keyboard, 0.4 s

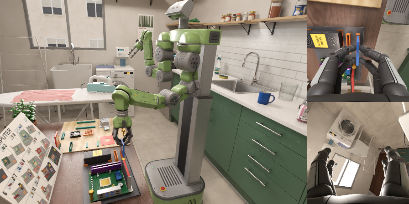R -168 151 1829, -44 62 65, -55 39 -74, 126, tips 18 -74 147, 18 74 147, -18 74 147, -18 -74 147. L -138 520 821, 0 100 -2, 94 1 34, 4, tips 18 10 147, 18 -11 147, -18 -11 147, -18 10 147. Base. Camera 1381, 1 34 94, 100 -4 0

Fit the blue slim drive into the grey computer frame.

L> z11 thumb 0 7 0 index 0 -6 0 middle 0 -6 0 ring 0 7 0
